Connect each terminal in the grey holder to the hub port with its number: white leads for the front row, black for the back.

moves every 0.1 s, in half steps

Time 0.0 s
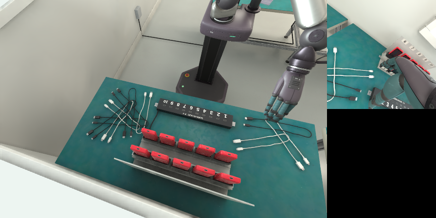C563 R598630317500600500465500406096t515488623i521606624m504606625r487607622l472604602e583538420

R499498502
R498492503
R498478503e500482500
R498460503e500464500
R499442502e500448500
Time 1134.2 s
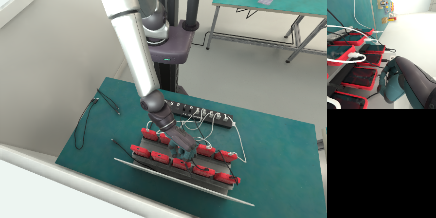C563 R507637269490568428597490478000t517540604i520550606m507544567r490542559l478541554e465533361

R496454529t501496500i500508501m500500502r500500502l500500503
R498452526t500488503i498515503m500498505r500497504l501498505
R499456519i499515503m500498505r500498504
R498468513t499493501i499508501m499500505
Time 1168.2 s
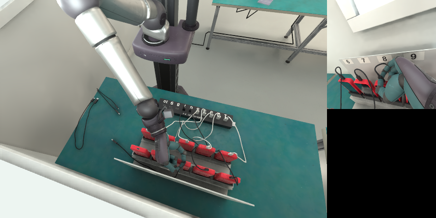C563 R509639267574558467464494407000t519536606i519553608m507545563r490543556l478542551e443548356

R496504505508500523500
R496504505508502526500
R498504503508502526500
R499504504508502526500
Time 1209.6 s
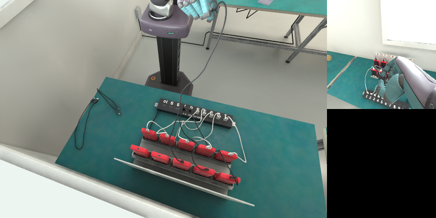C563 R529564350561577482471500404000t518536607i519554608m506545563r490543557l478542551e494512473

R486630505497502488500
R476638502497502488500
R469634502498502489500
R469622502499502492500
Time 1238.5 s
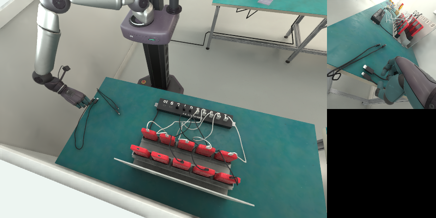C563 R378683355509600498590491458006t518531607i518562608m507543574r490540567l478539560e395570403

R507558508
R504538505
R503520502
hold
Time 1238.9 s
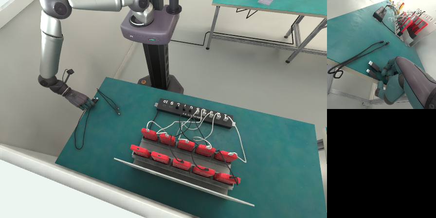C563 R379689356509600497590491458006t518531607i518562608m507543574r490540567l478539560e393575403

Rt500505500i500495500
hold
Ri500497500
Ri500501500
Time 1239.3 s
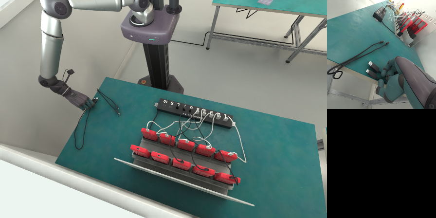C563 R379689355509600497590491458001t518536607i518560608m507543574r490540567l478539560e393575403

Rt500501500
Rt500501500i500501500
Rt500499499i500497499r500500499l500500499
Rt501502497i501494498m500500497r500500497l500500498
Rt501506496i502490496l501500497
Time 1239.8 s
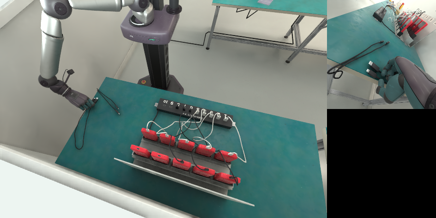C563 R379689355509600497590491458000t518537606i518560607m507543574r490540565l478539559e393575403

Rt501507496m500500497r500500497
Ri501492497m500500497r500500497l501501497
Rt500504498m500500497r500500497
Rm500500497r500500497l501500498
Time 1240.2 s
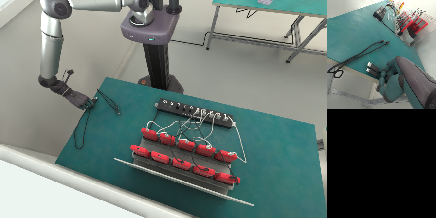C563 R379689356509600497590491458000t518540604i519554606m507543569r490540562l479540555e393575403

Rt500506498i501494498m500500497r500500497l500500498
Rm500500497l500500498
Ri501493497m500500497r500501497l500500498
Rt501507497m500500497l500501498
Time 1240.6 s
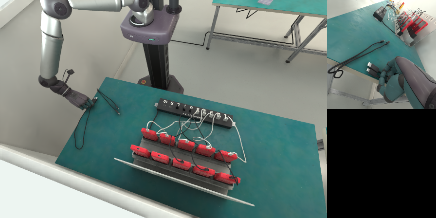C563 R379689356509600497590491458000t518540605i519554607m507543565r490540558l479540553e393575403

R502498501i502493496m500501498e506502492
R502492501t501508496r500501499l500501499
R502484501i501492496m500501499l500501499
R504474501r499501499
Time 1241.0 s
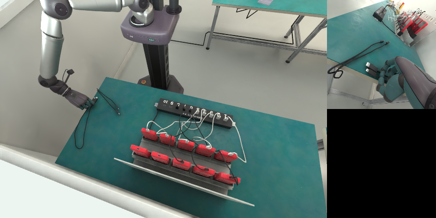C563 R379689356509600498590491458000t519541605i520554607m507544563r490541557l478541551e394575402

R507466500r499501499
R507472500r499502499
Rt501508495i502492495
Rr500501500
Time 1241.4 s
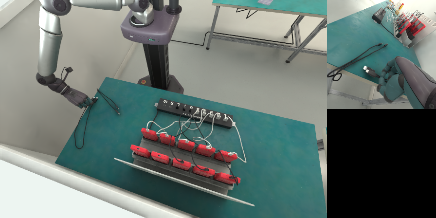C563 R380685356509600497590491458000t518541606i519553608m507545563r489543556l478542551e395571403

hold
hold
hold
hold
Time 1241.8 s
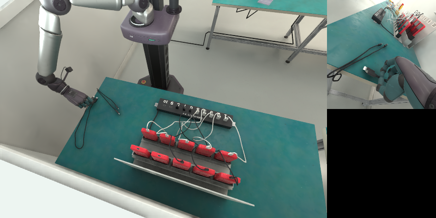C563 R380684356509600497590491458000t519541606i521553608m507545563r490543556l478542551e395571403

Ri499492495
hold
R502498501
hold
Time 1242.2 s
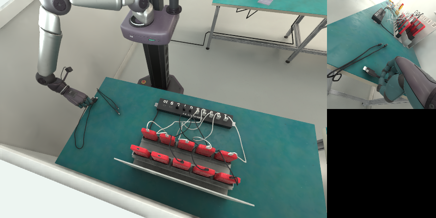C563 R380684356509600497590491458000t518541606i519553607m507545563r490543556l478542551e395571403

hold
hold
R523494489500504500500
R544490478500508500500
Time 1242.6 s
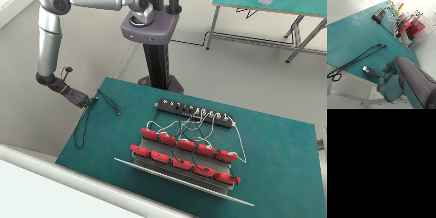C563 R380684355509600497590491457000t518541606i519553607m507545563r490543556l478542551e395571403

R560490465500512500500
R565494459500514500500
R565506456500516500500
R560518455500516500500
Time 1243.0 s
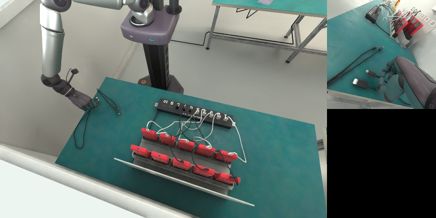C563 R389684349509600497587491451000t518541606i519553607m507545563r490543556l478542551e398567401

R548528466500514500500
R531532478
R516526489t501504497i501497497m500500502r500499502l500499501
R508516496t500494501i500505499m500498507r500499503l501499503
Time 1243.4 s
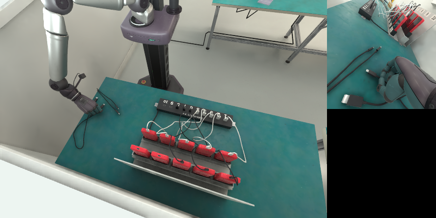C563 R395688345509600497584491446000t518541606i519553607m507545563r490543556l478542551e399569399

Rt499488501i498511500m500499507r500498508l501497506
Rt499487502i498512501m499500506r500498507l501498507
Rt500492501m499500506
Rt500496500m500500502r500499503
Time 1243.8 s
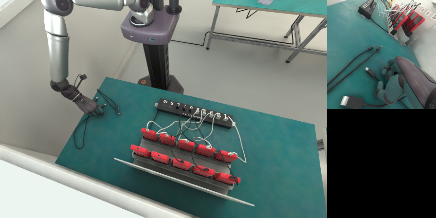C563 R395689344509600497584491446010t517530606i517565608m506543572r490540564l479539558e399569398

Rm500500502r500500502l500500501
hold
hold
Ri500499500m500500501
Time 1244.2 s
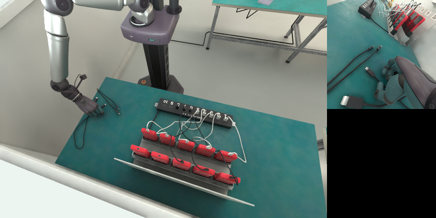C563 R395689344509600497584491446011t517528606i517566608m506543574r490540566l478539559e399569398

R502482504t500500501
R504456508t500504499i501496498m500500499r500500498l500501499e514464505
R508428513t500508498i501492497m500500497r500500497l501500497e522438514
R512412521499502502500t500508497i501492497m500500497r500500497l501501497e527422520
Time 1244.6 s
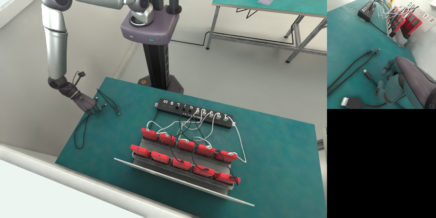C563 R396683345508600496584491446003t517533605i518561606m506543572r490540564l479539558e400565399

R512422521t500497501i499502502m500500502r500500502l500500501
R508446516m500500502r500500502l500500502
Ri499505502m500500502r500500502
Rt500498501l500500501
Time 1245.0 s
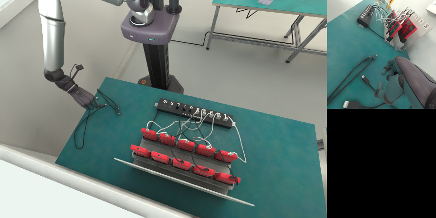C563 R397675348508600496583491445009t517529606i518564608m506543573r490540566l479539559e403556402

hold
Rm500501501
hold
R504504505500508500500
R507514510500520500500
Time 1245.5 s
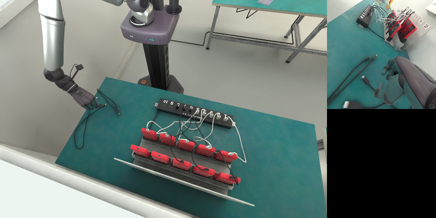C563 R397675348508600496582491444010t518529606i518565608m506544574r490540566l478539559e403556402

R511528516501534498500
R515542521501542498500
R513554522501542498500
R513562522502536501500
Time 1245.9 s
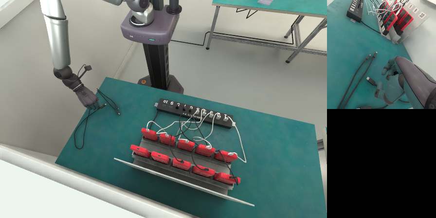C563 R399681350508600495569491429010t518529606i518565608m506544574r490540566l478539559e401556405

R511560518502526501500
R508554513
R506540509
R502524504
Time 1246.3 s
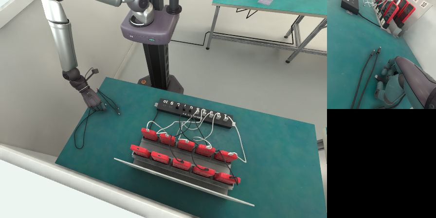C563 R400689352507600495563492423010t518529606i518565608m506544574r490540566l478539559e397561406

hold
hold
Rt500504501i501495500
hold
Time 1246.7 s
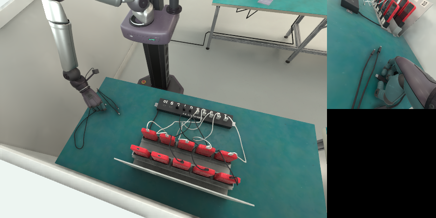C563 R399689352506600495563492422007t518531605i518562608m506544574r490540566l478539559e397561406

Ri501495500
R503504500498500499500i500495500
Ri500495500
Rt499499501i500495500
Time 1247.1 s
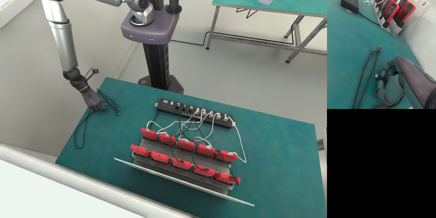C563 R399689352507600495562492422003t518532605i518557608m506544574r490540566l478539559e397561406

Rt500501500i500498499
R504506501t500506498i501495497m500500497r500500498l501500498
Rt501511496i502491494r500500497
Rt501510496i502490494m500500497l501500497
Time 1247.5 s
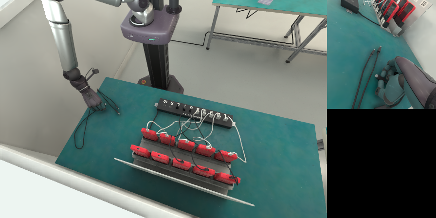C563 R399689352507600495562492422002t518534605i519557608m506544572r490540564l479539558e397561407

Rt501511496i502488494m500500497r500500497
Rm500500497r500500497l501500498
Rt501511495m500500497l500500498
Rm500500497r500500497l500500498
hold
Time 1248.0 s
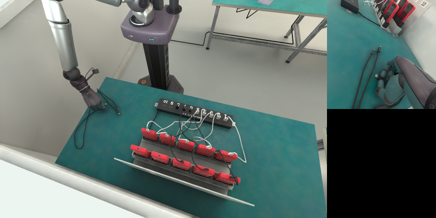C563 R399689352507600495562492422002t518534606i518557608m507544567r490540560l479539554e397561407

Rm500500497r500501497l500501498
hold
R506500499i502488493m500500497l500501498
R506488499
R504476498m500501498r500501499l500501499
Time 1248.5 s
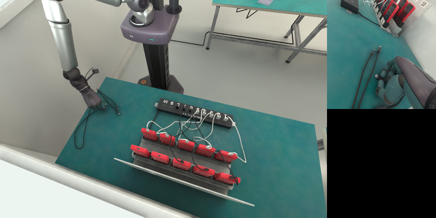C563 R400689352507600495563492422002t518534606i518557608m507544563r490541557l478541552e397561407

R503468500
R500460503e519468501
R500458503r499501499
R502462501
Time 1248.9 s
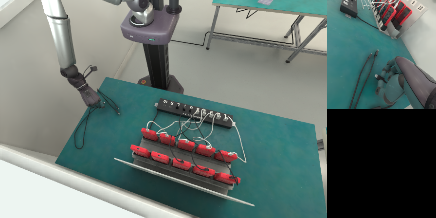C563 R400683352507600495563492423002t518534606i518557608m507545563r490542556l478541551e399557407

R502474501
hold
hold
hold
hold
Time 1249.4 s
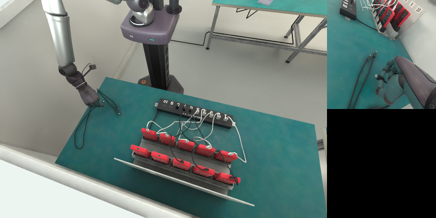C563 R400681352507600495563492422002t518534606i518557608m507545563r490542556l478541551e400554408

R506458505t502516490i504484489r500501500
R512416507t502518489i504482488
R524380505t502519488i504481487
R534366500
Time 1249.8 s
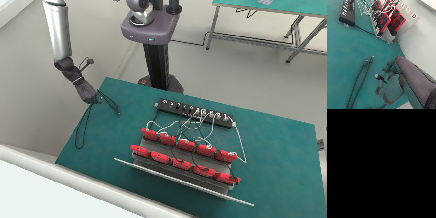C563 R401669353507600495563492422002t518534606i519557609m507545563r490543556l478541551e404547410

R545366489
R555370479500502500500e589412528
R567378467498512506500e597416530
R575384459496522509500e606418535
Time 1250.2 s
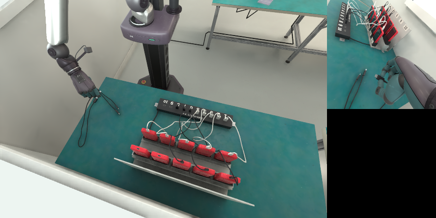C563 R409650349505600494561492421002t518534606i519557609m507545563r490543556l478541551e417533415

R584394450494528515500
R590402442493530517500
R595412436490528520500
R597420430491524523500
